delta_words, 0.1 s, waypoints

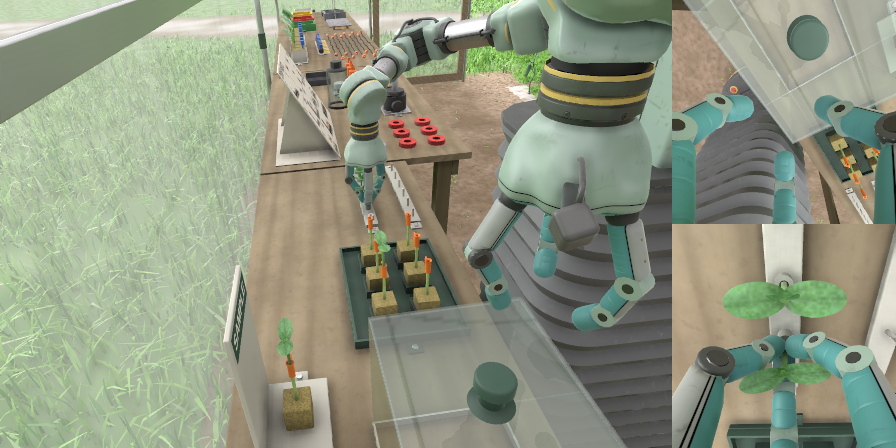R 37 496 884, 0 100 0, 90 0 -44, 1, tips 0 -8 147, 9 5 146, -6 4 147. L 153 250 275, 0 100 0, -100 0 -9, 54, tips 0 35 147, 30 -18 147, -31 -17 147. Base. Camera 539, -4 54 84, 100 7 0

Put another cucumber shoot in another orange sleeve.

R right 0 tipnear 1 close 1t500503498i498499499m504497497 L right 0 tipaway 0 open 1t500500500i500500500m499499499 B500500500
